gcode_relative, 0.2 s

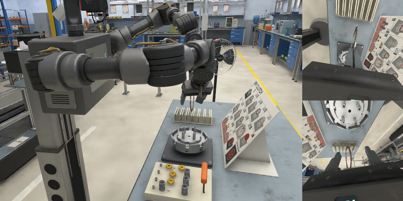R 522 34 229, -17 56 -81, -96 -29 0, 74. L 526 172 261, 3 -2 -100, 99 -15 4, 3. Base. Camera 493 -869 575, -15 92 -36, 99 15 -2

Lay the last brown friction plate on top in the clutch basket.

T1 G91 G1 X1.2 Y4.7 Z12.6 A4.6 B1.3 C0.1 S74.1
T2 G91 G1 X-11.5 Y-11.1 Z-0.5 A-4.9 B-7.1 C-11.6 S0.0
